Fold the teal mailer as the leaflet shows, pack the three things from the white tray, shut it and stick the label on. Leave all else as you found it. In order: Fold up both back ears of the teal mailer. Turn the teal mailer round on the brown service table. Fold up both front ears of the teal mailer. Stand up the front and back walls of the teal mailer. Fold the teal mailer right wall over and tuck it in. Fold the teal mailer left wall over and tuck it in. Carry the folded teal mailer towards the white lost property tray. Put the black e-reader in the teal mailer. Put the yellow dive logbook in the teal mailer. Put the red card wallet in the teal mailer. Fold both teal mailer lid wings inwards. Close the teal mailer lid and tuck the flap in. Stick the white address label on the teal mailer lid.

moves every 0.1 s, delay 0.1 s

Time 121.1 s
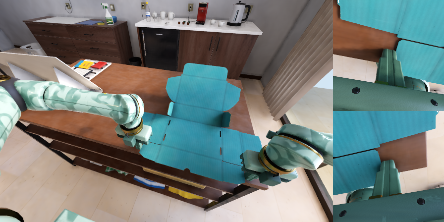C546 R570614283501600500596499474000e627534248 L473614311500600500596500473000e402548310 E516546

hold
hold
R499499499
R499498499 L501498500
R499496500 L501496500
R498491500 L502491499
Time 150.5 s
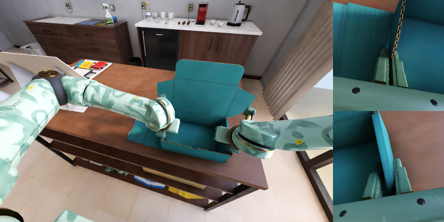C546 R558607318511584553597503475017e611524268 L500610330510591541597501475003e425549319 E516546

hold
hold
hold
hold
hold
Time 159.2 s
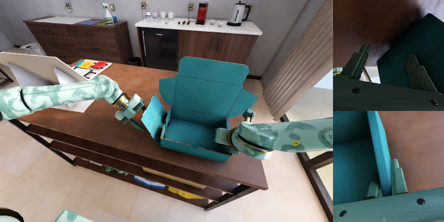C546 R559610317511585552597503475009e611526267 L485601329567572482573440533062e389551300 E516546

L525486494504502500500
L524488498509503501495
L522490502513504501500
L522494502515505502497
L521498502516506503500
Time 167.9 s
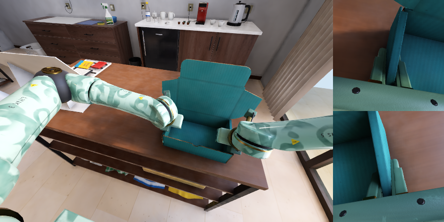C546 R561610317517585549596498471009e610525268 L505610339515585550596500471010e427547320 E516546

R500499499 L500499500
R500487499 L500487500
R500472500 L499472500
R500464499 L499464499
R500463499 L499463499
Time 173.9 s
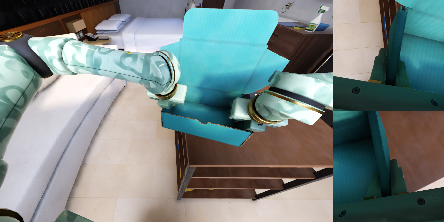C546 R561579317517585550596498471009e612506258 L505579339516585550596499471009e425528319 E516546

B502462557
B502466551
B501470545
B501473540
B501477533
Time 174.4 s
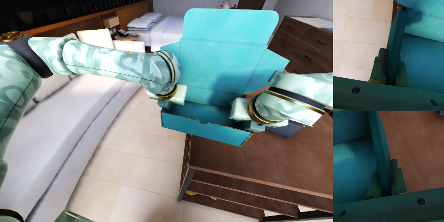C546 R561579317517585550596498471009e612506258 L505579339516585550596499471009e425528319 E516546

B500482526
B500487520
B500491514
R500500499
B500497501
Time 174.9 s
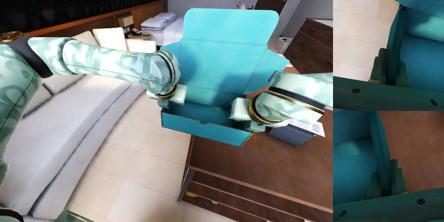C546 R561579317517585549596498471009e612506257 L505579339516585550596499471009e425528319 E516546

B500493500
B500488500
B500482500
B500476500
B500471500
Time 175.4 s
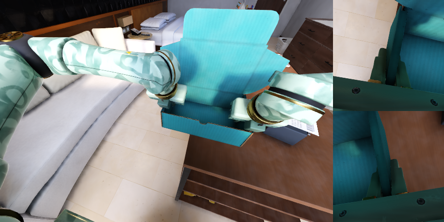C546 R562579317517585549596498470009e612506257 L505579339516585550596499471009e425528319 E516546

B500466500
B500460500
B500455501
B500451501
B500447500
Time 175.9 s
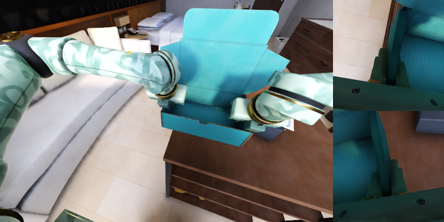C546 R561579317517585549596498470009e612506257 L505579339516585550596499471009e425528319 E516546

B500443500
B500440500
B500438500
B500436501
B500434501
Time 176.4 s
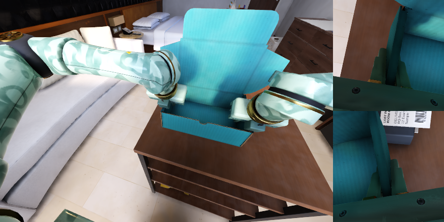C546 R561579317517585549596498470009e612506257 L505579339516585550596499471009e425528319 E516546

B500432500
B500432500
B500432501
B500432501
B500433500
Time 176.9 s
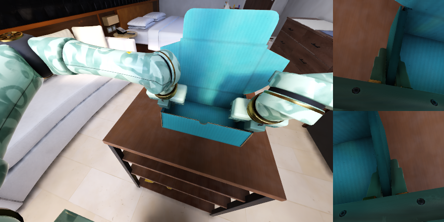C546 R561579317517585549596498470009e612506257 L505579339516585550596499471009e425528319 E516546

B500435500
B500437500
B500439501
B500442501
B500446500
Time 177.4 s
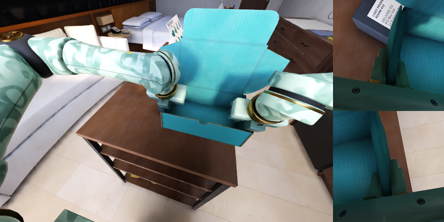C546 R561579317517585549596498471009e612506258 L505579339516585550596499471009e425528319 E516546

B500450500
B500454500
B500459500
B500464500
B500469500
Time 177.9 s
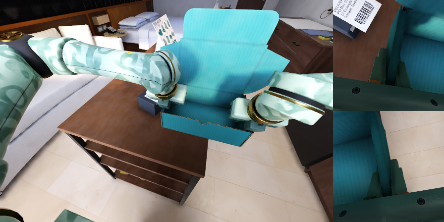C546 R561579317517585550596498471009e612506258 L505579339516585550596499471009e425528319 E516546

B500474501
B500480500
B500486500
B500492500
B500496501
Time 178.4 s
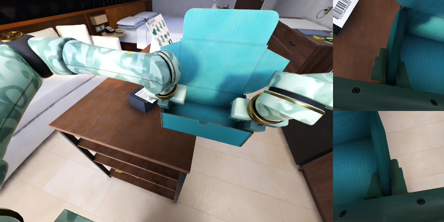C546 R561579317517585550596498471009e612506257 L505579339516585550596499471009e425528319 E516546

B500497505
B501493511
B501488518
B500483525
B500479532
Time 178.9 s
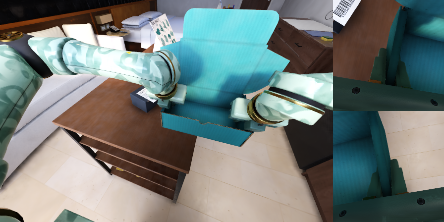C546 R561579317517585549596498470009e612506257 L505579339516585550596499471009e425528319 E516546

B501474538
B501470544
B502466550
B502462556
B502459561
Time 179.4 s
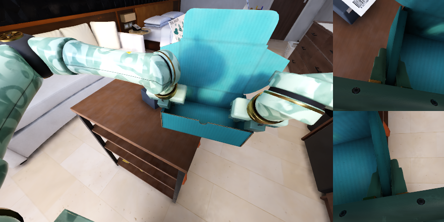C546 R561579317517585549596498470009e612506257 L505579339516585550596499471009e425528319 E516546

B502456565
B503452569
B504450573
B504448577
B504446579
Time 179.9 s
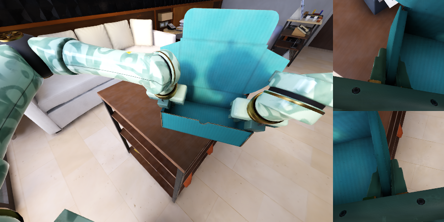C546 R561579317517585549596498471009e612506257 L505579339516585550596499471009e425528319 E516546

B504444581
B504443584
B504443585
B504442585
B504442585
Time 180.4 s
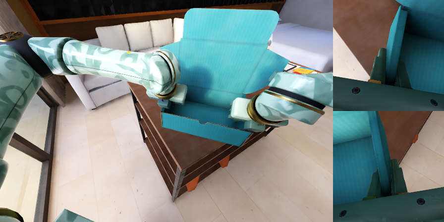C546 R561579317517585549596498471009e612506257 L505579339516585550596499471009e425528319 E516546

B505442585
B505443583
B504444582
B504446580
B504447577
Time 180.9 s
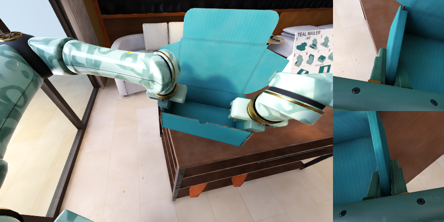C546 R561579317517585550596498471009e612506258 L505579339516585550596499471009e425528319 E516546

B503449574
B503452571
B503455567
B502458562
B502461556
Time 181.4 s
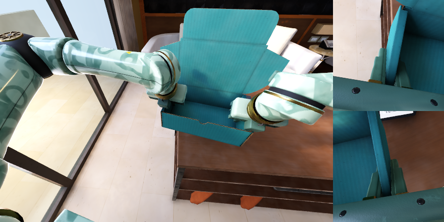C546 R561579317517585549596498470009e612506257 L505579339516585550596499471009e425528319 E516546

B502465551
B501469546
B501473539
B501477533
B501482527
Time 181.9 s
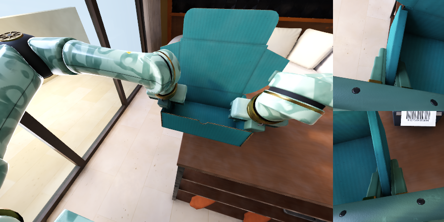C546 R561579317517585550596498470009e612506258 L505579339516585550596499471009e425528319 E516546

B500487520
B500491513
B500495507
B500496502
B501492500
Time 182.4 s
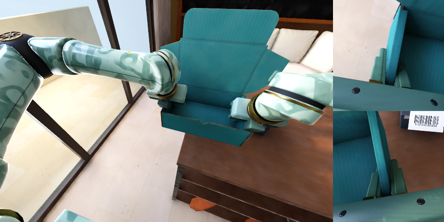C546 R561579317517585549596498470009e612506257 L505579339516585550596499471009e425528319 E516546

B502485499
B503477499
B504469500
B505462500
B505455500
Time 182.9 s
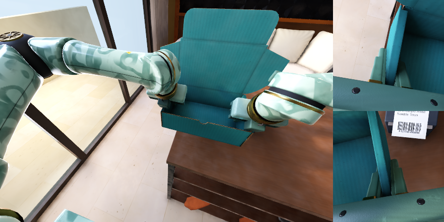C546 R562579317517585549596498470009e612506257 L505579339516585550596499471009e425528319 E516546

B506449500
B507444500
B507439500
B507435500
B508432500
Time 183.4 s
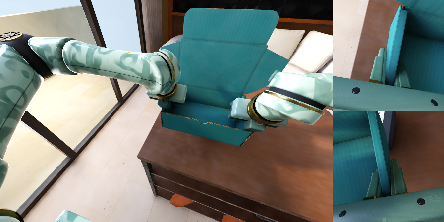C546 R561579317517585549596498470009e612506257 L505579339516585550596499471009e425528319 E516546

B509430500
B509429500
B509429500
B508429500
B508430500
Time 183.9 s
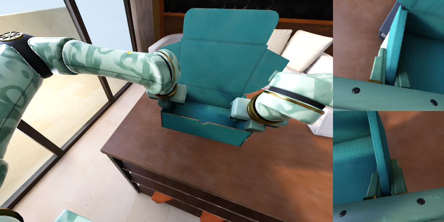C546 R561579317517585549596498470009e612506257 L505579339516585550596499471009e425528319 E516546

B508432500
B508436500
B507440500
B507444500
B506449500
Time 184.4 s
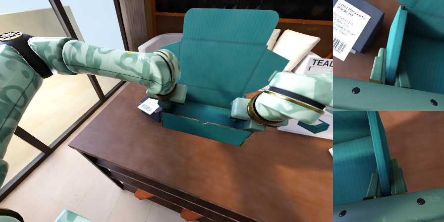C546 R561579317517585549596498471009e612506258 L505579339516585550596499471009e425528319 E516546

B505455500
B505462500
B504469500
B503476500
B502484500
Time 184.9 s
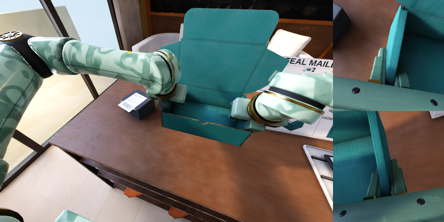C546 R561579317517585549596498471009e612506257 L505579339516585550596499471009e425528319 E516546

L498500500 B501492499
hold
hold
hold
hold
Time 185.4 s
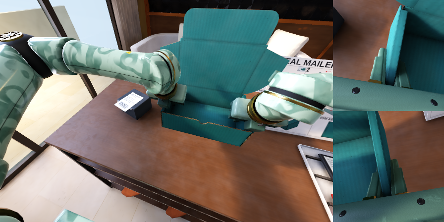C546 R561579317517585549596498470009e612506257 L505579339516585550596499471009e425528319 E516546

E497500
E478500
E448500
E417500
E398500
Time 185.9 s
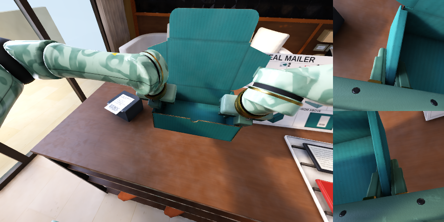C546 R546579326508585552599498487009e606506276 L486579338507585552599499488009e411528304 E506546

E400500
E423500
hold
hold
hold
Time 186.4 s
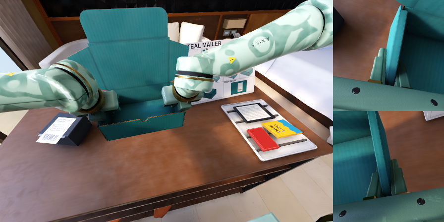C546 R508579335489585551597498525009e582506311 L448579325487585551597499525009e390528266 E484546

hold
hold
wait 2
R499511506 L497511505
R496522513500499499500 L496521512
R495527516 L495527515500499500500
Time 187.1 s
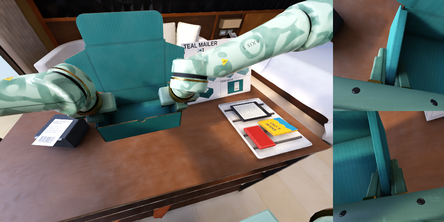C546 R506583338488585551597498526009e580509314 L446583327487585551597499526009e390532266 E484546

R496526516500499500500 L495526514
R496525515 L495525513
R496526515500499500500 L495525514
R495527515 L495526514500499500500
R495526515501499500500 L495525514
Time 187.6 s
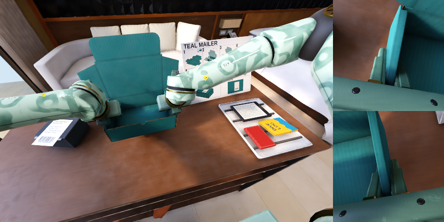C546 R503597347487586550596498527009e575518318 L444597335486585550596500527009e392541268 E484546

R496525513 L496524512501499500500
R497523510501499499500 L497523509
R498521506 L499520505
R499518502 L500516501
R500510500 L500509500
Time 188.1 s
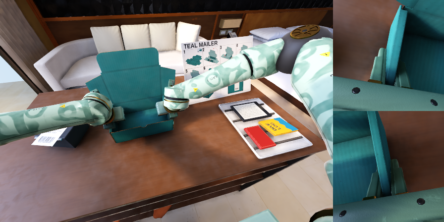C546 R502609351487585550596498528009e572526320 L442609339485585551596500528009e394549269 E484546

R500503500500500500526 L501503499500500499526
L500500499
R500500499
L500500500
R501496498 L500497498
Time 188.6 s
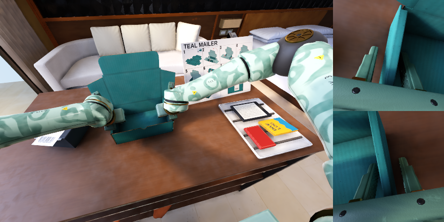C546 R502610351487586550596498528035e571527321 L442610339486585550596499528035e393550269 E484546

R503478493499499500500 L502480490499500500500
R506459488497500500505 L503462482497500500500
R511453486494504501500 L502455477496503502500
R514458488492507501509 L499460478496507503500
R517471494491511501500 L495471484497511504500
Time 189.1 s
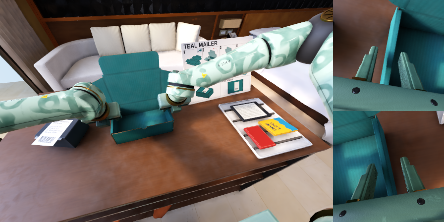C546 R506592346488589544597501524049e579516316 L443593331487587547597502523035e389539266 E484546

R520483498491515501510 L491482488497514506500
R521491500491517502500 L490488491498516507500
R521494500491517502509 L490492493499517507500
R520495501491517502500 L489494494499517507500
R519495501492516501509 L489495494499517507500
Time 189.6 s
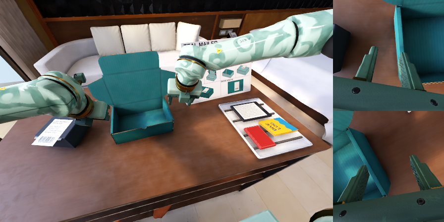C546 R517587346497595531600506493068e586514313 L437586326490587548599514494035e383536259 E484546

R520495501492516501500 L490495494500517506500
R521495501492517502509 L490495494500516506500
R521495501492517502500 L489496494499516507500
R521496501492516502508 L489496494499517507500
R522496501492516501500 L489496494500517506500
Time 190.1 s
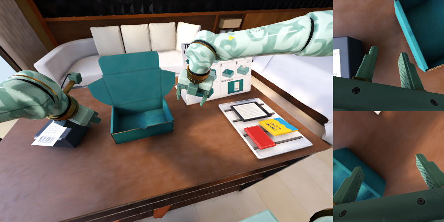C546 R528584347501599517593506463094e593515311 L432584323495587549589526463035e378537251 E484546

R525496501493517501508 L489495494500516506503
R527497501493517502500 L490495494499516506500
R529498502493517502505 L490495494499517507500e493497487
R532498503494518501500 L490496494500517507500e493497486
R536499503495518501503 L490496494500517506500
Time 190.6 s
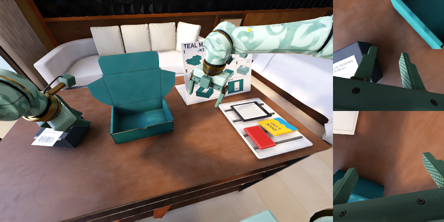C546 R542583348501600503575502434107e602517306 L426582320500587549570535438038e374537243 E484546

R542500504497518501500 L489495494499516506500
R547502504498518500500 L489496494499516507500
R551503505499517500500 L490496494500517507500
R553504506499516500500 L489496494500517506500
R554504505500516499500 L489495494499517506500
